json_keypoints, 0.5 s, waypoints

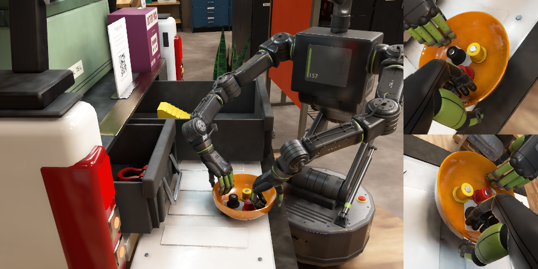R 591 -148 19, 4 -7 -100, -10 99 -7, 31, tips 15 24 124, 21 70 125, 4 70 125, -12 70 122, -27 72 109. L 570 37 23, -11 18 -98, -17 97 20, 31, tips 15 -24 125, 21 -70 126, 4 -70 126, -12 -71 122, -28 -72 109. Camera 1388 430 721, -69 -56 -45, -62 78 -3
{"right": {"points": [586.1, -139.9, 139.1, 593.5, -173.5, 21.3, 588.2, -122.5, 17.7], "thumb": [14.7, 23.6, 124.4], "index": [20.9, 70.2, 125.0], "middle": [4.2, 69.7, 125.1], "ring": [-12.4, 70.5, 121.8], "little": [-27.4, 72.5, 109.0]}, "left": {"points": [583.2, 15.5, 140.2, 565.8, 61.6, 27.9, 574.6, 12.5, 17.9], "thumb": [15.0, -24.0, 124.6], "index": [21.2, -69.7, 125.6], "middle": [3.8, -70.0, 125.5], "ring": [-12.2, -70.9, 121.6], "little": [-27.8, -72.3, 109.4]}}

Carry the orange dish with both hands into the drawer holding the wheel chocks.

{"right": {"points": [584.6, -141.0, 133.1, 591.2, -167.8, 14.8, 587.4, -130.6, 12.1], "thumb": [14.8, 31.0, 124.4], "index": [20.9, 63.3, 125.1], "middle": [4.2, 61.0, 125.1], "ring": [-12.4, 60.8, 121.8], "little": [-27.5, 63.7, 109.0]}, "left": {"points": [581.6, 14.2, 134.2, 565.7, 51.9, 20.2, 571.5, 19.7, 13.6], "thumb": [15.1, -33.2, 124.6], "index": [21.3, -59.3, 125.7], "middle": [3.8, -59.6, 125.6], "ring": [-12.2, -62.2, 121.7], "little": [-27.8, -62.6, 109.5]}}
